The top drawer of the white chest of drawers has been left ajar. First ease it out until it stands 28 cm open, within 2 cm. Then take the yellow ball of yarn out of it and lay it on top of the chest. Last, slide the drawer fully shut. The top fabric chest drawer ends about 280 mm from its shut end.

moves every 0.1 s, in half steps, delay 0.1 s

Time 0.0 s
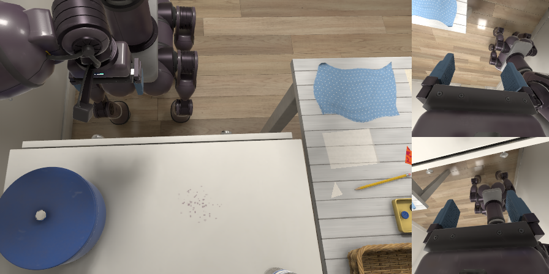C571 R463636324500600501400500494094e379603304 L564614370500600500400500494094e588597447

hold
L499506496498500501500e505510497
L499516489495498503500e511526493
L499536477489494507500e509532497
L495558459481492513500e507536504
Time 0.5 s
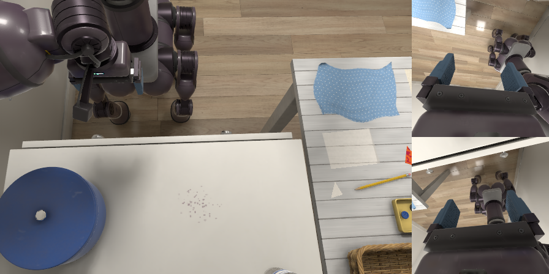C571 R463636324500600501400500494094e379603304 L564618368498600496400497492094e590601446

L491574452475490515500e508552507
L490582449470488516500e505554510
L486586448470488518500
L481586451469488520500
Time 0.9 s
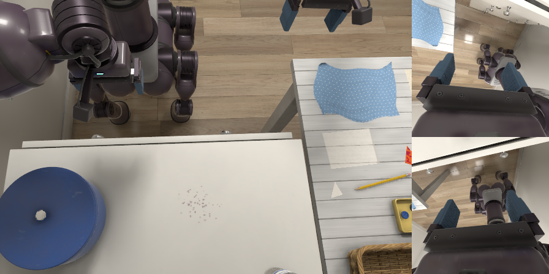C571 R463636324500600501400500494094e379603304 L561636356487596476402483486094e591611448

L476586453469488520500
L475586457469488520497
L471586458470488518500
L468586461470488518490
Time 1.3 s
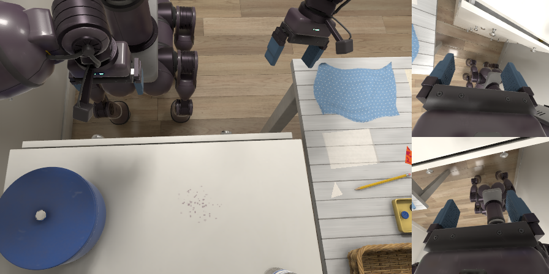C571 R463636324500600501400500494094e379603304 L556654346477585453408466483094e591619451

L465586465469488520500
L463586468469488520493
L458586473470486518500
L455584476470486518493
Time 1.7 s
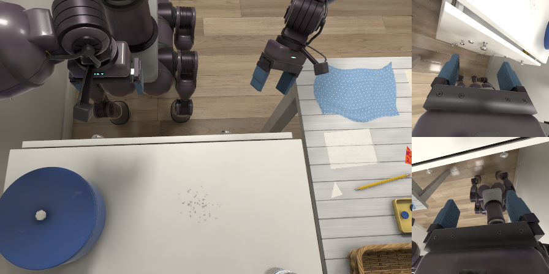C571 R463636324500600501400500494094e379603304 L547673339471569433415450485077e591630450

L452584479469488520500
L449584483469488520494
L446582484472490519500
L448576487475490515500
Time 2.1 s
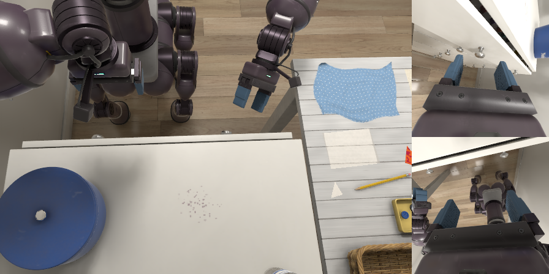C571 R463636324500600501400500494094e379603304 L536691335469547417424435491064e581662454

L457560491480492513500
L470538497487494509500
L485520500494496505500
L494508498498500501497
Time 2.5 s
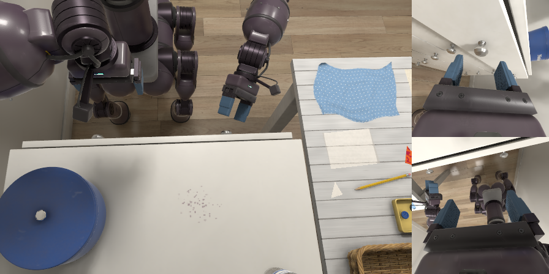C571 R463636324500600501400500494094e379603304 L529700333470536411429429495064e568678457

L498502499500500500497
hold
L502500501500500500500
L502500501500500500497
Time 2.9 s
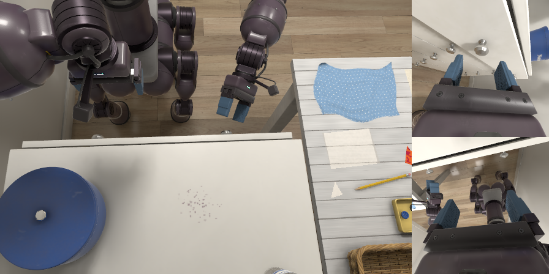C571 R463636324500600501400500494094e379603304 L529701333470536411429429495061e567679457

hold
hold
L499500498
L497504491
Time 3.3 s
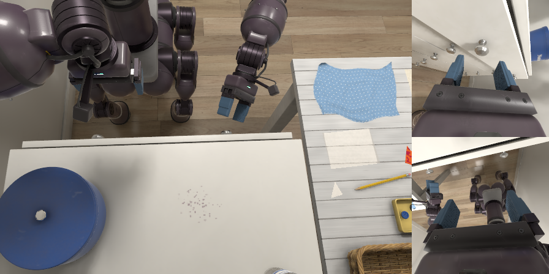C571 R463636324500600501400500494094e379603304 L529701333470536411429429495061e567679457

L494506484
L491510474
L485514464
L483518459
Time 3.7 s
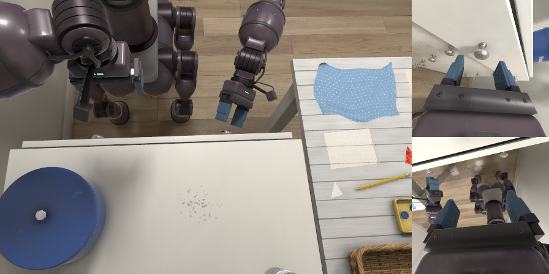C571 R463636324500600501400500494094e379603304 L526703328470536411429429495061e566685451

L484518462
L488512471
L494508479
L497504491
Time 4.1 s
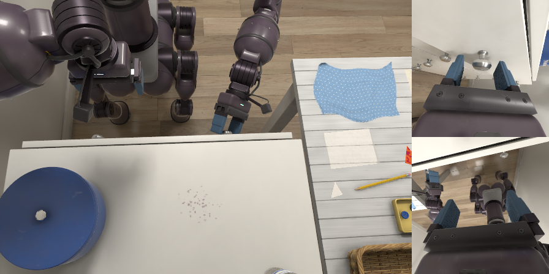C571 R463636324500600501400500494094e379603304 L524706321470536411429429495061e563691445

hold
hold
L500500500500500500460
L500500500500500500460
L500500500500500500460
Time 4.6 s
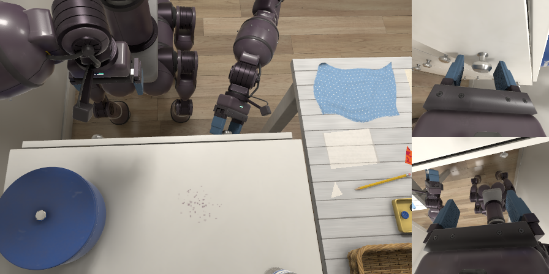C571 R463636324500600501400500494094e379603304 L524706320470536411429429495060e563692444

hold
L500500500500500500460
L500502500500500500466
hold
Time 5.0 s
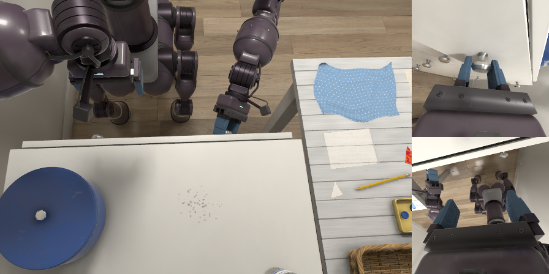C571 R463636324500600501400500494094e379603304 L523706321470536411429429495034e563692444

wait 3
L500500506
L500502515
L500502529
L498502541
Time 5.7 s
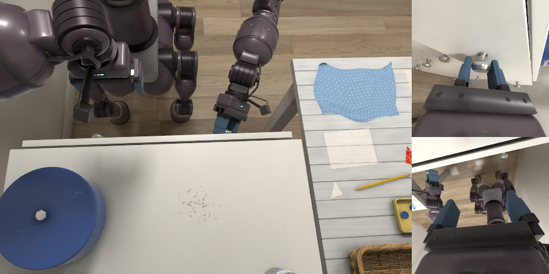C571 R463636323500600501400500494094e379603304 L523706322470535411429429496034e563690447

L498502558
L497502568
L496502576
L496502578
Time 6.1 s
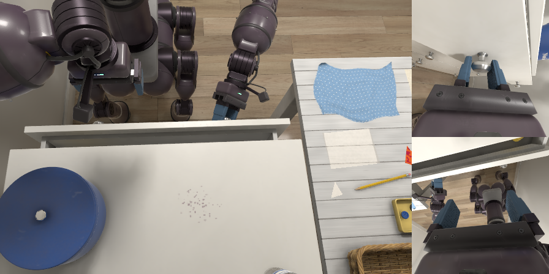C571 R463636324500600501400500494094e379603304 L523706337470535411429429496034e561682461

L493502579
L493502579
L494502577
L494502577
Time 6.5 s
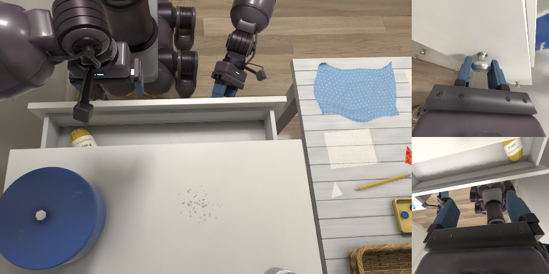C571 R463636324500600501400500494094e379603304 L522706351470535411429429496034e558668475

L494502577
L491502579
L492502575
L492502571
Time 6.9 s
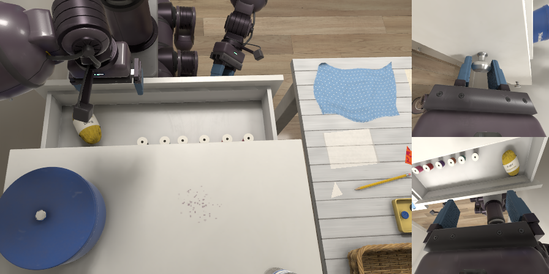C571 R463636324500600501400500494094e379603304 L521706368471534411429429496034e557651486

L493502558
L493502546
L493502531
L494502519504500501518
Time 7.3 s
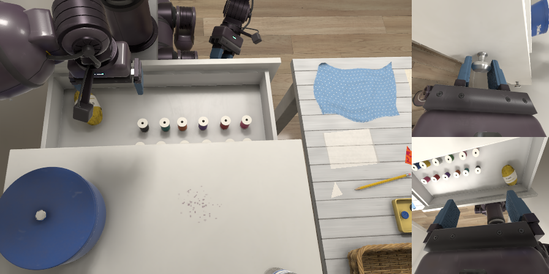C571 R463636324500600501400500494094e379603304 L520706379471534411429429496034e556641490

L495502509
hold
hold
hold
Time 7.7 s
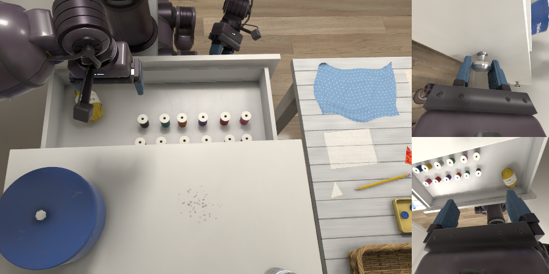C571 R463636324500600501400500494094e379603304 L520706381470535411429429496051e556640490

hold
hold
hold
R500502500
R498510501500498500500
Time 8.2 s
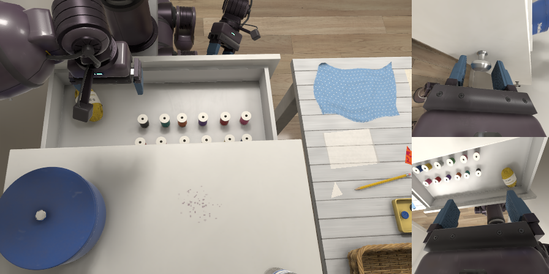C571 R463636324500600501400500494094e379603304 L520706381470536411430429495052e556640490

R495524503501494502500e496496501
R490538505503488505500e491490503
R483552509503484505500e486488504
R476566512505482506500e482492503
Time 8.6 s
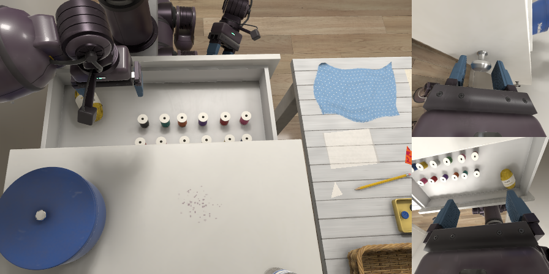C571 R462642325498600502401498488094e377602304 L520706381470536411430429495052e556640490

R467576513507478506500e480492503
R460580515508476507500e478490504
R450582521510476507500e476488505
R443582525513476506500e475488507
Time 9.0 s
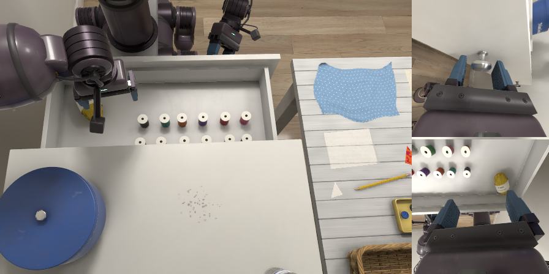C571 R454659328492600507404495472094e373600305 L520706381470536411430429495052e556640490

R438580526513478504500e473490507
R437572529516480503500e475490507
R437562529516482503500e477490508
R443550529514486502500e479490508
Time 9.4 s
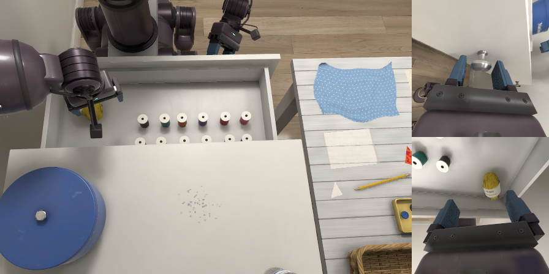C571 R440676333488598516410496456094e367598307 L520706381470536411430429495052e556640490

R450540527512490501500e481492507
R460530522510492501500e486494504
R473520515508494500500e491496503
R487510509e498498501
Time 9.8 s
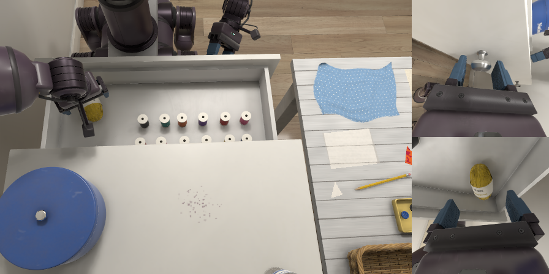C571 R430684339486596523414499449094e364597308 L520706381470536411430429495052e556640490

hold
hold
R501500498
hold
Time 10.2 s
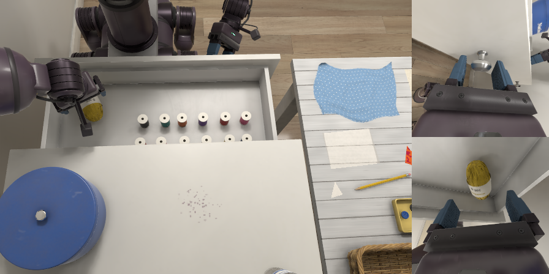C571 R429685339486596524414500449094e364597308 L520706381470536411430429495052e556640490

R500502500
R497512503
R495526509500500500492
R494544515501502498500
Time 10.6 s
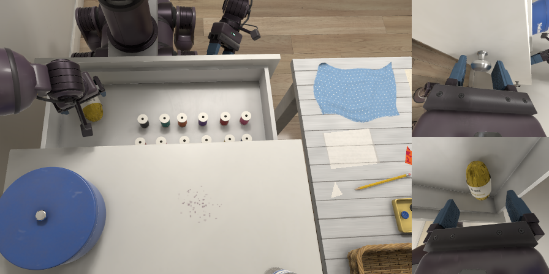C571 R429687340486596523414500449094e364599307 L520706381470536411430429495052e556640490

R490558518
R490564518500502500500
R493560517e517540491
R492552514e515534492
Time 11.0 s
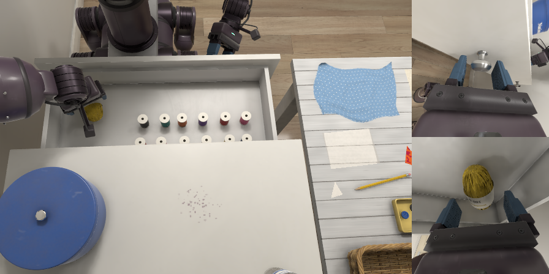C571 R427699343486596524413500450086e367608305 L520706381470536411430429495052e556640490

R492544512
R495536509
R496524505
R499510504
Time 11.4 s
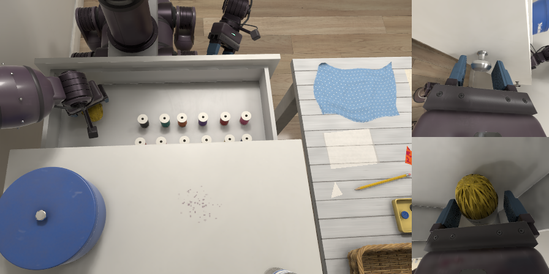C571 R426708346486596524413500450086e368615304 L520706381470536411430429495052e556640490

hold
hold
R500500500500500500460
R500500500500500500460
R500500500500500500460
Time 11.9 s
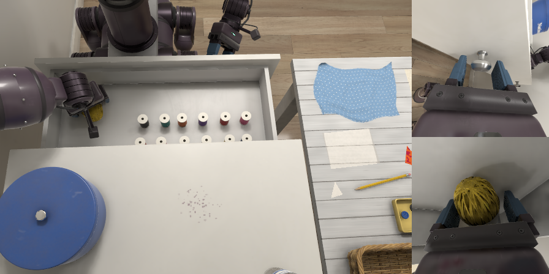C571 R426709346486596524413500450086e368615304 L520706381470536411430429495052e556640490

hold
R500500500500500500460
hold
hold
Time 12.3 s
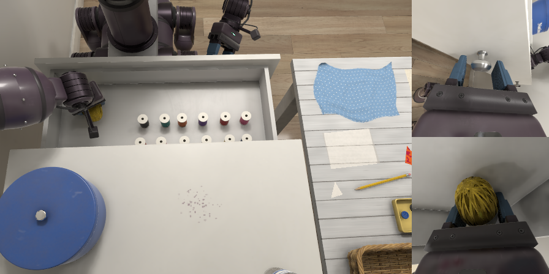C571 R426709346486596524413500450052e368615304 L520706381470536411430429495052e556640490

R501492498
R502482494
R505462489
R508442486
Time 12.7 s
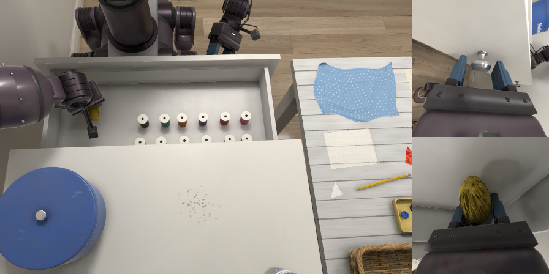C571 R427703344486596524413500450038e367612304 L520706381470536411430429495052e556640490

R514426481e492438512
R521416479
R530412482
R540414485500500500496
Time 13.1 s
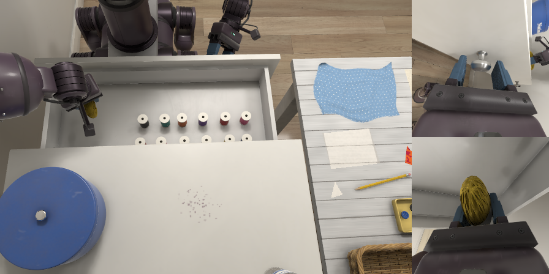C571 R431687341487596524413500450037e366598307 L520706381470536411430429495052e556640490

R552420486
R563426492
R562434495e546460505
R556444496
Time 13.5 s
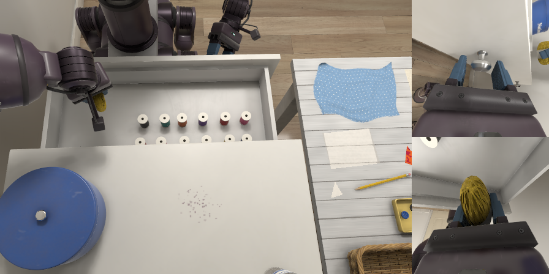C571 R443671339486596524414500450037e373589308 L520706381470536411430429495052e556640490

R541458495
R526474497
R513488500
hold
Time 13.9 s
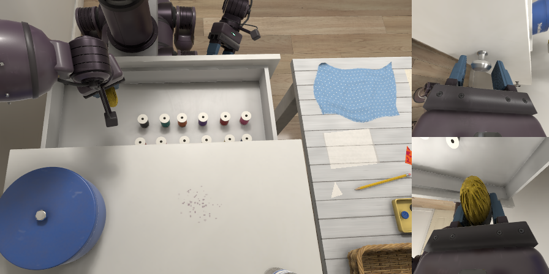C571 R450664339487596524414500450037e378586309 L520706381470536411430429495052e556640490

R500498500
hold
hold
R504500493
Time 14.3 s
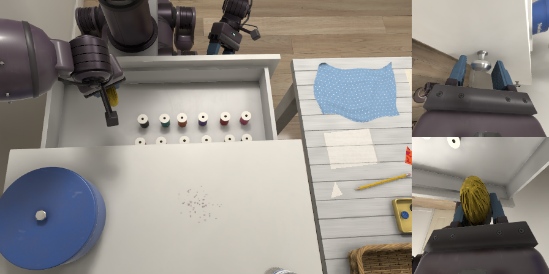C571 R450664339487596524414500450037e378586309 L520706381470536411430429495052e556640490

R510500480
R522502461
R535502439
R542502421499500502500e531514493
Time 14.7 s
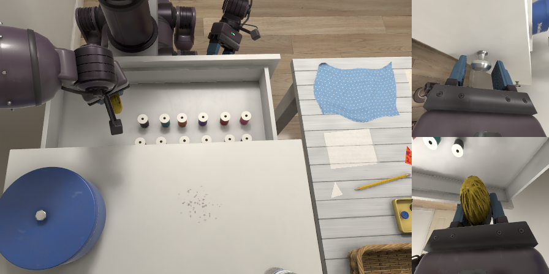C571 R454664330487596524414501450037e380589308 L520706381470536411430429495052e556640490

R547502412e540516493
R550500408e542520492
R551500407e546524493
R551502407e552526494
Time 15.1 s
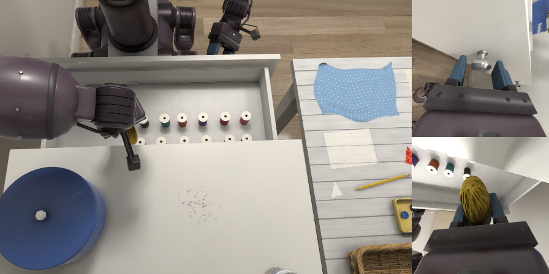C571 R467664308486596524414500450037e389593306 L520706381470536411429429495052e556640490

R553502407e557526496
R552502409e563530498
R551504407e570534502
R548510410498500501500
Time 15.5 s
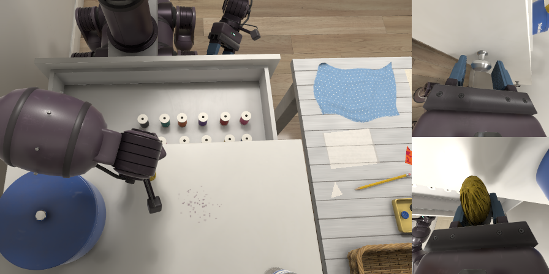C571 R477665290486596525414501450037e403600306 L520706381470536411429429495052e556640490

R545524417
R532542443
R514554475
R502546494
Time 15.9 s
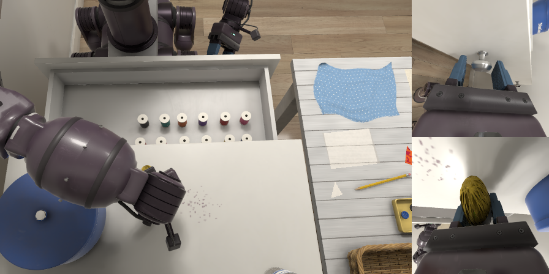C571 R483673278486596524414500450037e415610307 L520706381470536411430429495052e556640490

R499532502500500500540
R500520500500500500540
R500508500500500500540
R500506500500500500540
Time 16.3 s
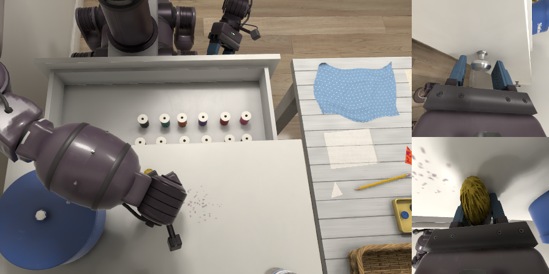C571 R483677278486596524414499450044e415613307 L520706381470536411430429495052e556640490

R500506500500500500540
R500500500500500500529
Re504492501
hold
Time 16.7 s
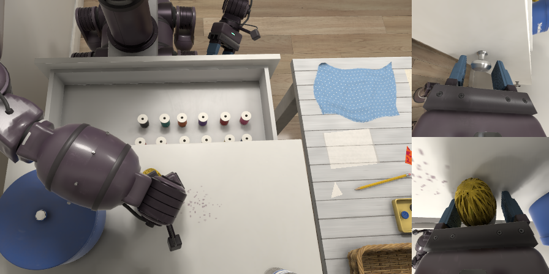C571 R483677278486596524414500450077e416612307 L520706381470536411430429495052e556640490

hold
hold
hold
hold
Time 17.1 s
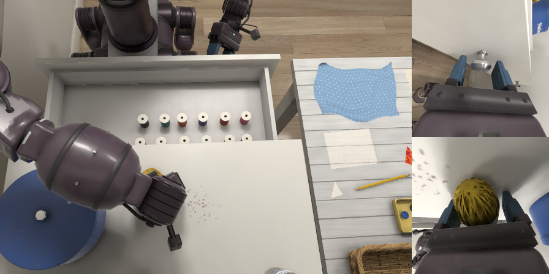C571 R483677278486596524414499450080e416612307 L520706381470536411430429495052e556640490

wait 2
R501488496
R504472493
R508446488 L500500494
R512424487 L500500485
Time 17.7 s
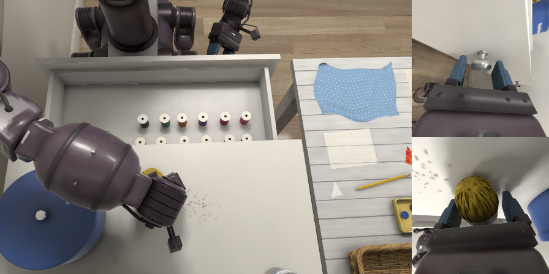C571 R484673277486596524414499450080e417610308 L520706381470536411430429495052e556640490

R511406497e509450511 L502500473
R508402517e497440510 L503500463
R502410534500502500500e483440508 L502500442
R500428544e475448505 L504500430500500500500
